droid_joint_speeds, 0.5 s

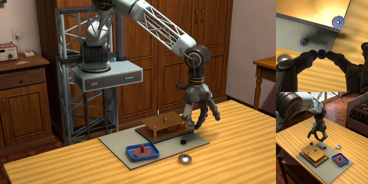R joints 15 45 40 90 -32 56 -70, 778 149 83, 1 2 -100, -25 97 2, 20, tips 0 -23 176, 30 102 173, 0 20 178, -30 108 170. Torso joints 469. Camera 1799 -636 699, -83 43 -35, 46 89 -1

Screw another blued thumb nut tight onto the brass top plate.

[0.45, -0.22, 0.16, 0.34, 0.01, -0.06, -0.58, 0.97, 0.000, 0.006, -0.002, 0.000, -0.007, 0.002, 0.000, -0.008, -0.004, 0.000, -0.012, 0.006, -0.001]
